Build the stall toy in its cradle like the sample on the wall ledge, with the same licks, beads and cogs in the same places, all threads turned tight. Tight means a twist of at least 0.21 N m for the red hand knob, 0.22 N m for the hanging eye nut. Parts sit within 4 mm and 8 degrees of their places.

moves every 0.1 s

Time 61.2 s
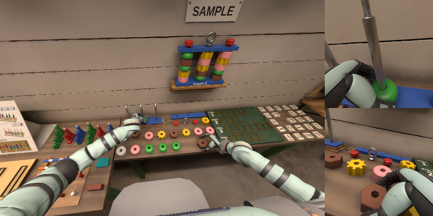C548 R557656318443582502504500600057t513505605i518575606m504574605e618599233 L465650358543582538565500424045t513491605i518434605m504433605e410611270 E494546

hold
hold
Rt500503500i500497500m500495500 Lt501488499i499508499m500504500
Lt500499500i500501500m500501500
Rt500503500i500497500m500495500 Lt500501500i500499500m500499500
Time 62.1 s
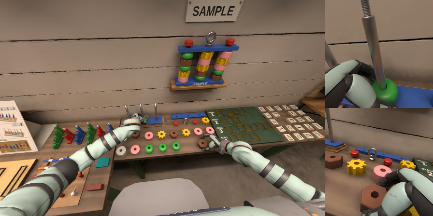C548 R557656317443582502504500600047t513509605i518568606m504568606e618599233 L466650358543582538565500424052t514494605i518430605m504429605e410611270 E494546

Ri500495500 Lt499505500
Rt500500499i500500499m500499500 Lt499503500
Rt500509499i500496499m500496499 Lm500499500
Rt501519498i500491499m500493499
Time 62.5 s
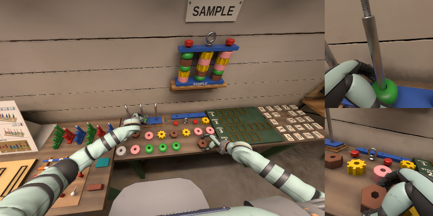C548 R557656317443582502504500600045t513509604i518567605m504567605e618599233 L466650358543582538565500424062t513498605i518424605m504424605e410611270 E494546

Rt501523497i500486498m500492498 Lt500499500
R498492500500501500500t502521497
R495481500t502522496i499484497m500490498 L500498499
R486472502500502500500 L499497499
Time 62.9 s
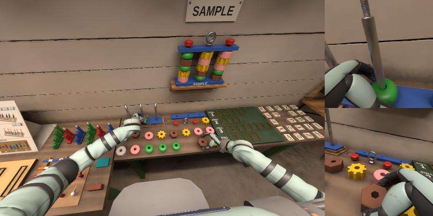C548 R556651318443582502505501600043t513510605i518566605m503566605e618599232 L466650358543582538565500424061t513498605i518424605m504424605e410611270 E494546

R474468506500503500500m500491498 L499497499
R465467510500505500500t502523496 L498492497
R460467512501505500500 L497483494
R459467513501505500500 L497478490e491497497
